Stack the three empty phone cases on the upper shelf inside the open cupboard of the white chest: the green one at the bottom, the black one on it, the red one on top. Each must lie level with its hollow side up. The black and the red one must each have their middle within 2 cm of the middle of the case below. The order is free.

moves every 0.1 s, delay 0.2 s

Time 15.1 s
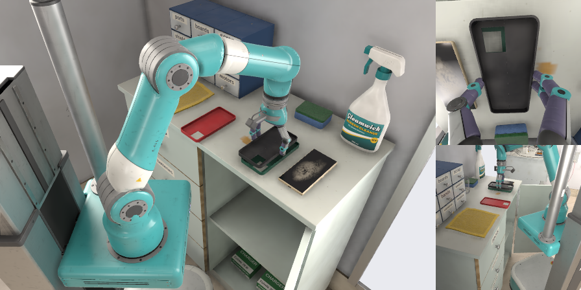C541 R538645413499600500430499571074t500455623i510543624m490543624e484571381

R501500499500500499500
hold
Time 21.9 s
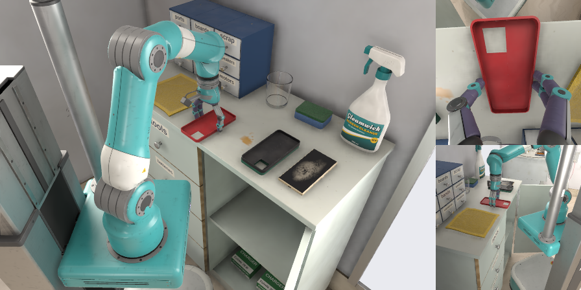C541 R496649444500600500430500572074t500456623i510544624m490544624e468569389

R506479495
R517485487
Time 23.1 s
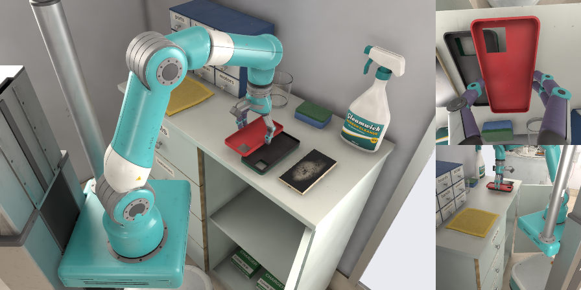C541 R532641418500600501430499571074t500456623i510544624m490544624e480570381

R511503493
R506502496
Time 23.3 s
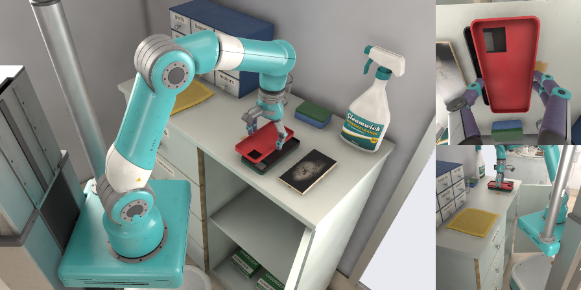C541 R537642414500600501430499571074t500456623i510544624m490544624e482571380

R503501498
R501501499
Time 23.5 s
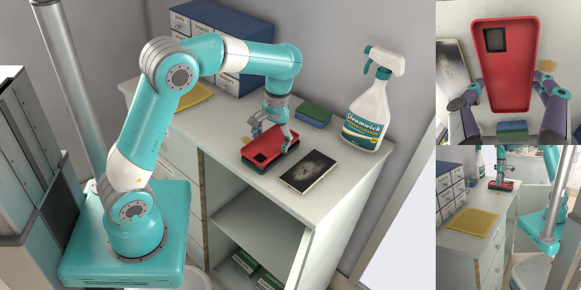C541 R539642413500600501429500571074t500456623i510544624m490544624e483571380

hold
hold
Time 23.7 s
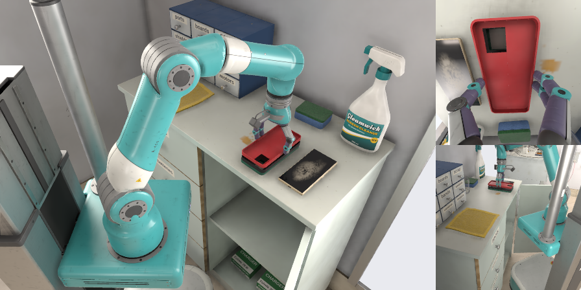C541 R539643413500600500429500571074t500456623i510544624m490544624e483571380

hold
R500502500
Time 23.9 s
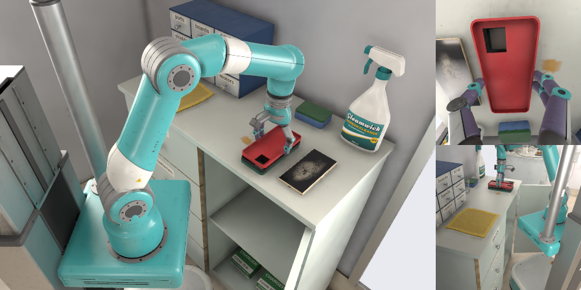C541 R539643413500600500430500571074t500456623i510544624m490544624e483571380

R500504500
R500505500
R500504500t500507500i500495500m500495500
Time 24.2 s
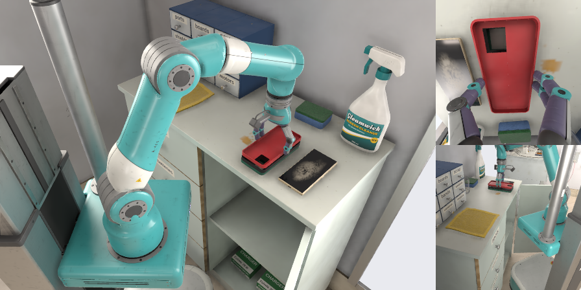C541 R539643413500600500429500571074t500456623i510544624m490544624e484571381

Rt500502500i500498500m500498500
Rt500499500i500501500m500501500
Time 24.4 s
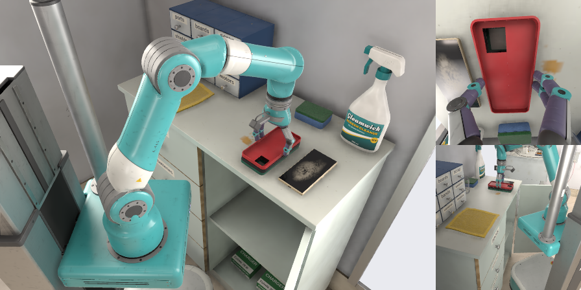C541 R539644413500600500429500571074t500456623i510544624m490544624e484571381

Rt500498500i500502500m500502500
Rt500497500i500504500m500504500
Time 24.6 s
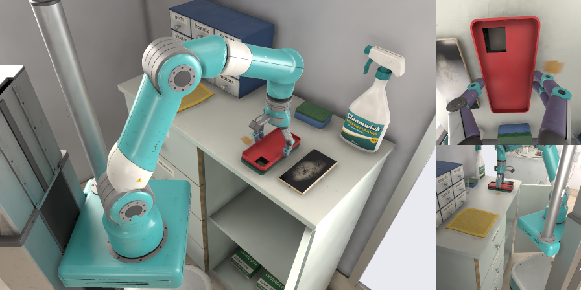C541 R539645413500600500430500571077t500454623i510545624m490545624e484571381

Rt500496500i500504500m500504500
Rt500494500i500505500m500505500
Ri500504500
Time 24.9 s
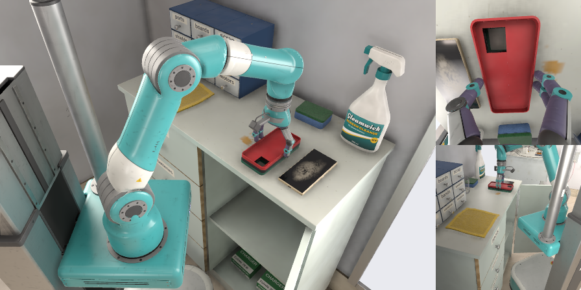C541 R539645413500600500430500571081t500452623i510547624m490547624e484571381

Rm500503500
hold
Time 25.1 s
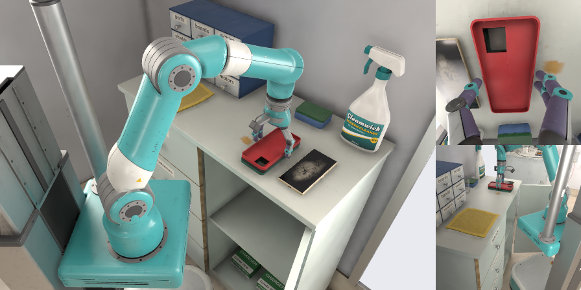C541 R539645413500600500430500571087t500448623i510550624m490550624e484571381

hold
hold
hold
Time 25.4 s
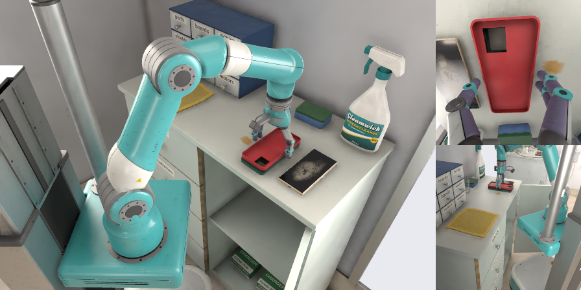C541 R539645413500600500430500571090t500447623i510551624m490551624e484571381

R500504500
R500508500
R500510499
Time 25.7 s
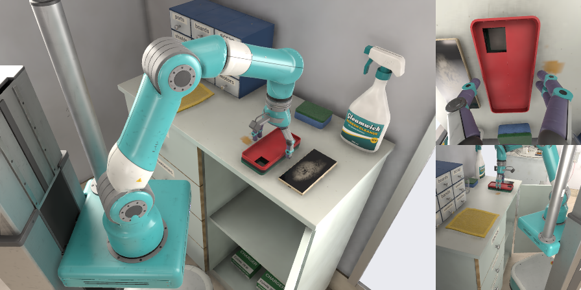C541 R539645413500600500430500571090t500447623i510551624m490551624e484571381

R500509499
R500506500500501500500
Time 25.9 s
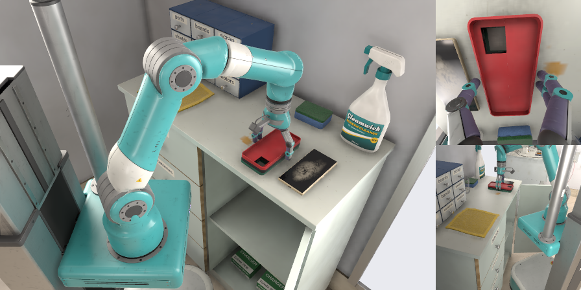C541 R539647413500600500429500571090t500447623i510551624m490551624e484572381

R500504500
hold
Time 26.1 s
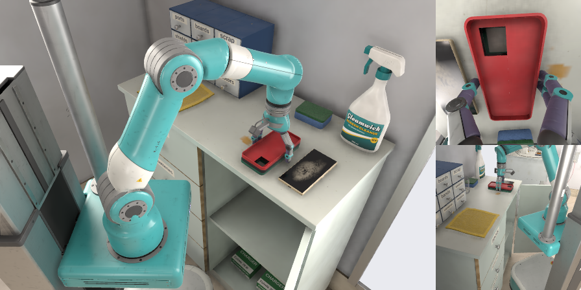C541 R539649412500600500430500571090t500447623i510551624m490551624e485572381

hold
R500500500
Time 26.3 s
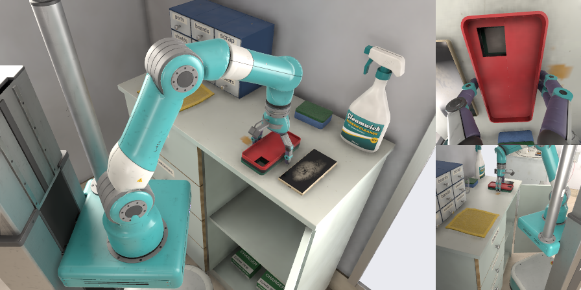C541 R539649413500600500430500572090t500447623i510551624m490551624e485572381

hold
Rt500505500i500497500m500497500
Rt500513500i500489500m500490500
Rm500490500
Ri500490499m500490499
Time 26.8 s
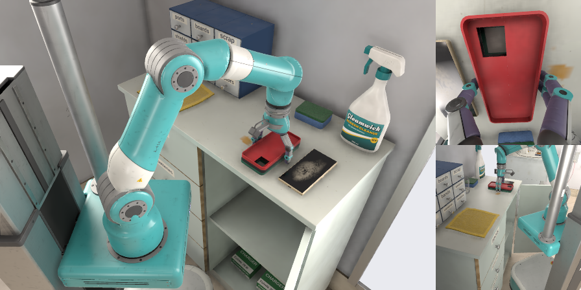C541 R539649413500600500430500572081t500452623i510547624m490548624e485572381

Rt500496500i500501500m500501500
Rt500501500i500498500m500499500
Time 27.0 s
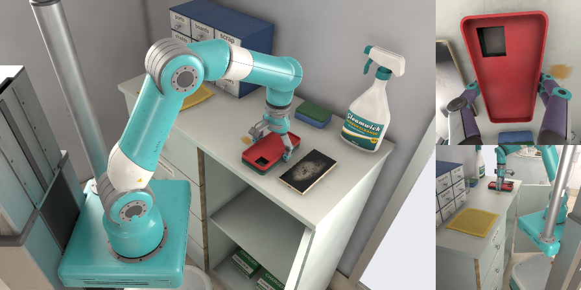C541 R539650413500600500430500572075t500455622i510543623m490544623e485572381

Rt500508501i500496501m500497501
Ri500493501m500494501
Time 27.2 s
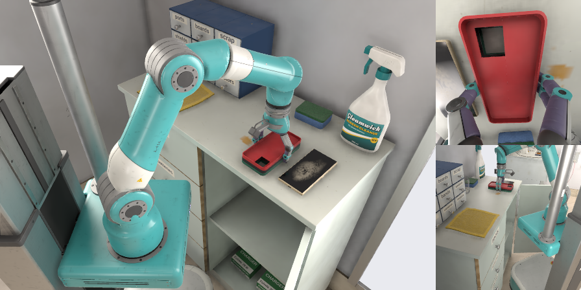C541 R539649413500600500430500572077t500453623i510544623m490545623e485572381

Rt500511500i500490500m500490500
Ri500489500
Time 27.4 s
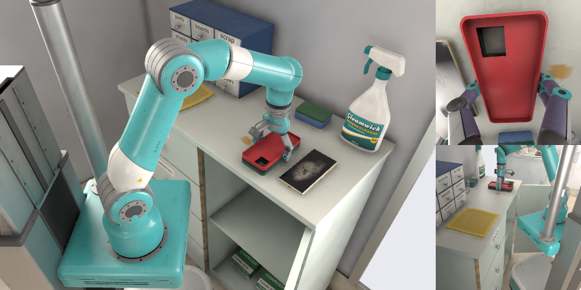C541 R539649412500600500430500572074t500455623i510544624m490544624e485572381

hold
Ri500491500
Rm500492500
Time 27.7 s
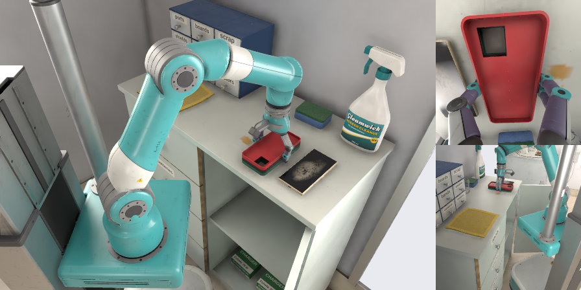C541 R539649413500600500430500572073t500455623i510542624m490543623e485572381

hold
R500497500
R500493500
R498488498
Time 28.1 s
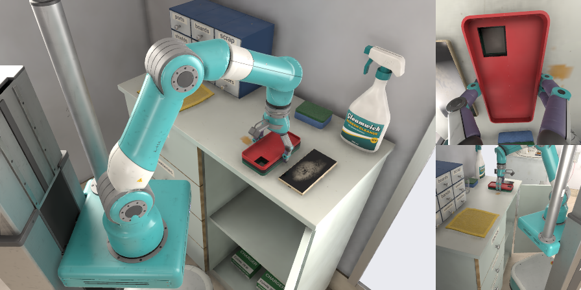C541 R539649413500600500430500572073t500455623i510542624m490543624e485572381

R496485496
R494486493
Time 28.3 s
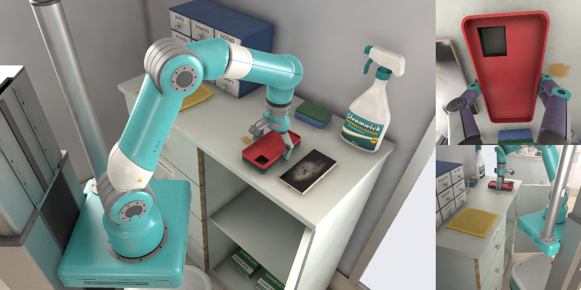C541 R539647412500600500430500572073t500455623i510542624m490543623e484571381

R492490492
R492494492
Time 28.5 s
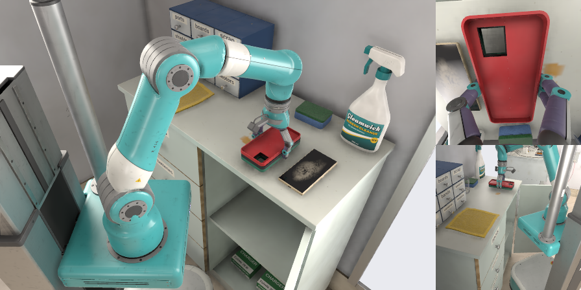C541 R538644411500600500430500572073t500455623i510542624m490543624e482570379

R494497494
R496499496
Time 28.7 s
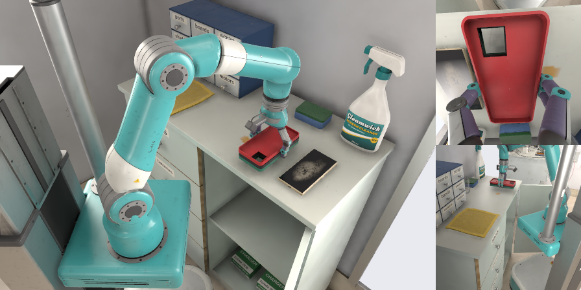C541 R536642409500600500430500571073t500455623i510542624m490543623e480569378

R498499498
R499499499
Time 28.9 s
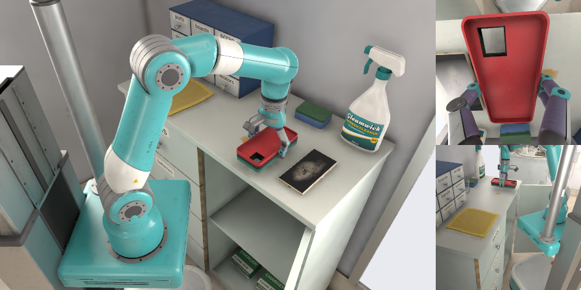C541 R535642408500600500430500572073t500455623i510542624m490543623e479569377

hold
hold
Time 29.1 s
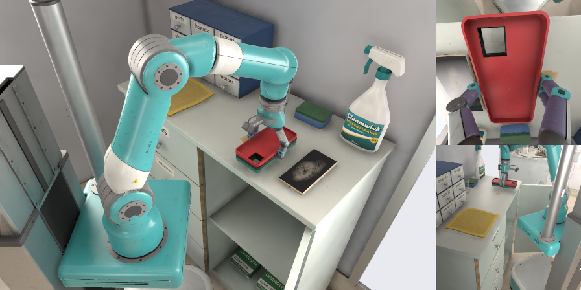C541 R535642408500600500430500572073t500455623i510542624m490543623e479569377

R497499496
R493499490
R486499481
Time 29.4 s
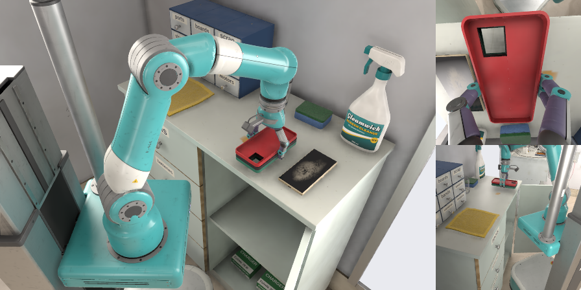C541 R535642408500600500430500572073t500455623i510542624m490543623e478568377

R481499472
R475498465
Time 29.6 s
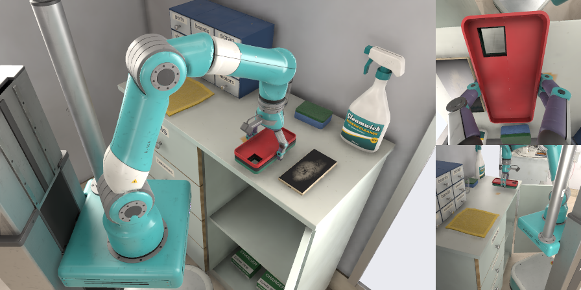C541 R533642405500600500430500572073t500455623i510542624m490543624e475567375

R472497460
R471497458499499501500
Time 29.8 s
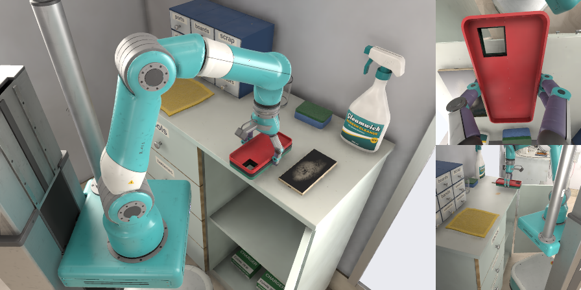C541 R528642398500600501430500572073t500455623i510542624m490543623e469565370

R471498458
R471498460
